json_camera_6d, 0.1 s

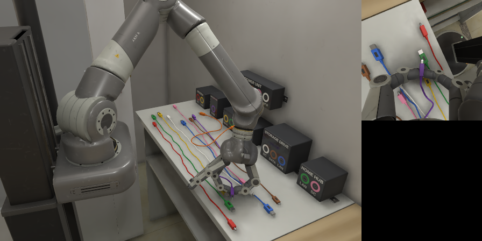R 157 223 894, -14 98 17, -99 -15 2, 4, tips 0 -16 157, 30 126 155, 0 11 159, -30 119 162. Camera 648, 0 -88 -47
{"arm": {"position": [0.157, 0.223, 0.894], "rotation": [-0.043, 0.163, -0.986, -0.989, -0.150, 0.019], "gripper": 0.004, "thumb": [0.000, -0.016, 0.157], "index": [0.030, 0.126, 0.155], "middle": [0.000, 0.011, 0.159], "ring": [-0.030, 0.119, 0.162]}}

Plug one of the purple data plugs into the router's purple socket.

{"arm": {"position": [0.146, 0.222, 0.896], "rotation": [-0.123, 0.157, -0.980, -0.977, -0.193, 0.091], "gripper": 0.000, "thumb": [0.000, -0.005, 0.150], "index": [0.030, 0.126, 0.155], "middle": [0.000, -0.006, 0.148], "ring": [-0.030, 0.123, 0.158]}}
